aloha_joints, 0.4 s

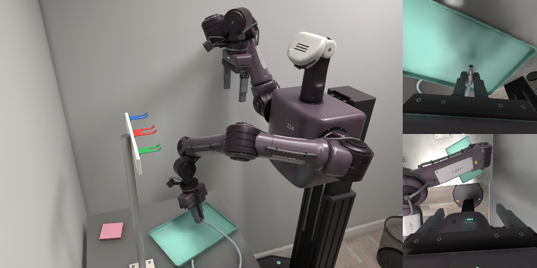R joints 165 21 -127 94 83 115 -46, 303 -57 536, 0 0 -100, 0 -100 0, 110. L joints 102 -17 -125 70 -74 33 119, 422 -47 55, -18 25 -95, -80 -60 0, 15. Torso joints 708. Camera 681 772 862, -27 -84 -47, -95 31 0
[1.782, -0.299, -2.180, 1.217, -1.284, 0.576, 2.077, 0.14, 2.875, 0.363, -2.217, 1.638, 1.444, 2.007, -0.807, 1.00, 0.708]

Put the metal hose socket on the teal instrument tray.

[1.783, -0.298, -2.180, 1.219, -1.283, 0.575, 2.075, 0.00, 2.874, 0.363, -2.218, 1.638, 1.446, 2.006, -0.806, 1.00, 0.708]
